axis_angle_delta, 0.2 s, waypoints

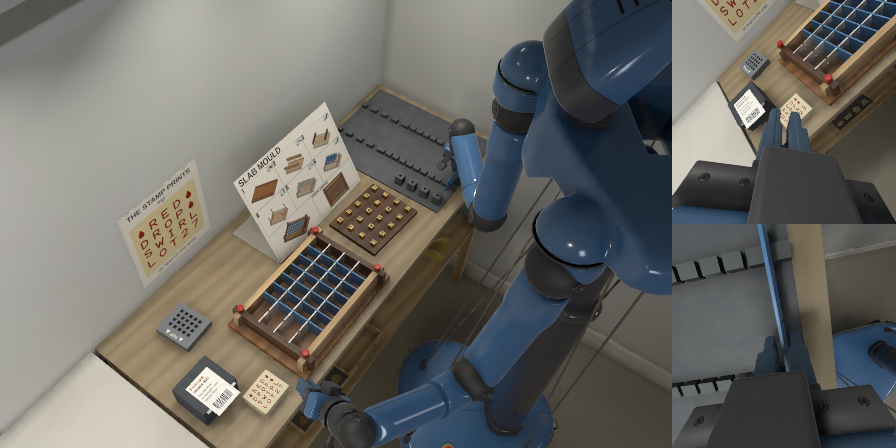R 83 -569 50, -15 -22 -97, -82 57 -1, 16. L 542 290 251, 49 -66 -57, -82 -14 -55, 10. Base. Camera 484 873 1580, 0 -62 -79, -100 -2 2

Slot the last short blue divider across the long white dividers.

right position: 0.0 0.0 -0.7; rotation: -0.99 -0.02 0.11 0.2
left position: 0.0 0.0 0.0
base: 0.0 0.0 0.0
